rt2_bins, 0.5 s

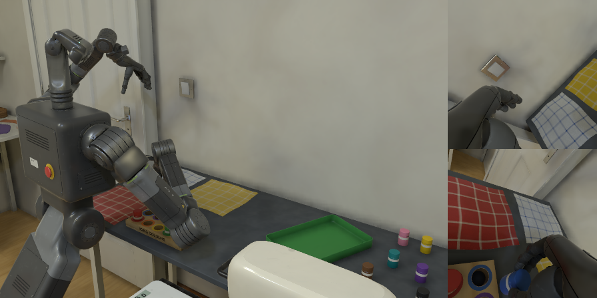R 308 -44 116, 0 0 -100, 56 83 -1, 25, tips 16 25 124, 24 64 125, 6 66 125, -10 43 55, -22 42 51. L 419 203 444, 0 0 -100, -99 10 0, 96, tips 15 12 123, 21 -106 124, 4 -106 125, -13 -107 122, -28 -104 102. Base. Camera -624 -1225 831, 69 63 -35, 68 -74 0

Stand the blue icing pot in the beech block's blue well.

0 105 147 107 128 126 132 229 128 128 128 128 128 128 128 128 128 128 128 128 128 128 128 128 128 128 128 128 128 0 128 128 128 128 128 128 128 128 128 128 128 128 128 128 128 128 128 128
